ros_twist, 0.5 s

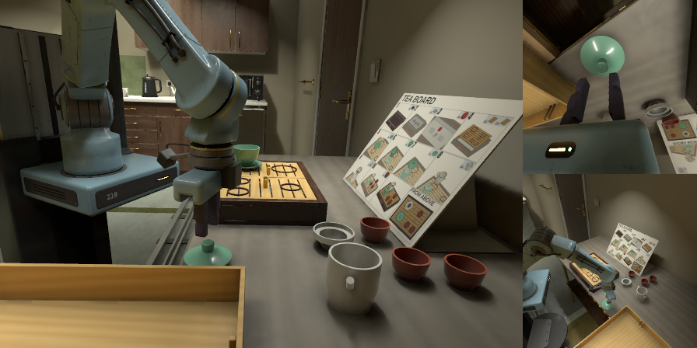R 588 -177 890, -1 0 -100, -18 98 0, 31. Base. Camera 855 -548 1098, -42 86 -28, 89 45 3

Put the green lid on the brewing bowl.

twist: {linear: {x: -0.002, y: -0.002, z: -0.052}, angular: {x: 0.00, y: -0.02, z: -0.02}}
gripper: {position: 0.031}
cmd_vel: {linear: {x: 0.000, y: 0.000}, angular: {z: 0.000}}
